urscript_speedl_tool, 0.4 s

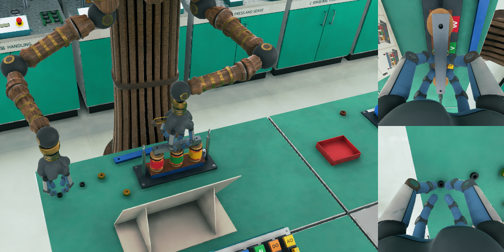R -464 1422 1222, 0 100 0, 92 0 -38, 33, tips 0 -26 179, 27 0 179, 0 27 179, -26 0 179. L 23 1316 1404, -1 100 0, -93 0 38, 39, tips 0 29 178, 30 0 178, 2 -29 178, -28 1 177. Base. Camera 1478, 4 65 76, 100 -6 0

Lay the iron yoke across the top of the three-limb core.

speedl(in_tool([0.000, 0.000, 0.000, 0.00, 0.00, 0.00]), a=5) # right
rq_move(212) # right
set_thumb([0.000, 0.000, 0.000]) # right
set_index([0.000, 0.000, 0.000]) # right
set_middle([0.000, 0.000, 0.000]) # right
set_ring([0.000, 0.000, 0.000]) # right
speedl(in_tool([0.000, 0.000, 0.019, 0.00, 0.00, 0.00]), a=5) # left
rq_move(224) # left
set_thumb([0.000, -0.002, -0.002]) # left
set_index([0.000, 0.000, 0.000]) # left
set_middle([0.000, 0.000, 0.000]) # left
set_ring([0.000, -0.002, -0.002]) # left
set_base([0.000, 0.000, 0.000])
